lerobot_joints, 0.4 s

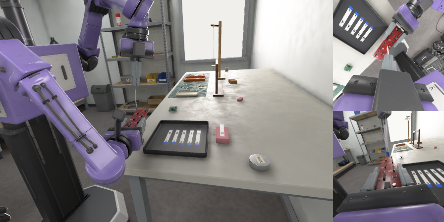R joints 112 0 4 80 115 -116 70, 497 -25 88, -26 97 0, 97 26 0, 49. L joints 147 -4 31 79 22 -87 8, 502 12 218, -12 -14 -98, -72 -67 19, 0. Torso joints 663. Camera 816 -465 330, -39 85 -37, 92 38 -9
{"right_j1.pos": 111.8, "right_j2.pos": 0.3, "right_j3.pos": 3.7, "right_j4.pos": 80.2, "right_j5.pos": 114.9, "right_j6.pos": -115.7, "right_j7.pos": 70.0, "right_grip.pos": 52, "left_j1.pos": 146.6, "left_j2.pos": -3.8, "left_j3.pos": 30.6, "left_j4.pos": 78.5, "left_j5.pos": 22.3, "left_j6.pos": -86.5, "left_j7.pos": 7.6, "left_grip.pos": 0, "t1.pos": 662.7}

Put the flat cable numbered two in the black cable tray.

{"right_j1.pos": 111.8, "right_j2.pos": 0.3, "right_j3.pos": 3.7, "right_j4.pos": 80.3, "right_j5.pos": 114.9, "right_j6.pos": -115.7, "right_j7.pos": 70.0, "right_grip.pos": 42, "left_j1.pos": 146.6, "left_j2.pos": 3.3, "left_j3.pos": 24.9, "left_j4.pos": 82.3, "left_j5.pos": 30.1, "left_j6.pos": -78.8, "left_j7.pos": 19.8, "left_grip.pos": 0, "t1.pos": 662.7}
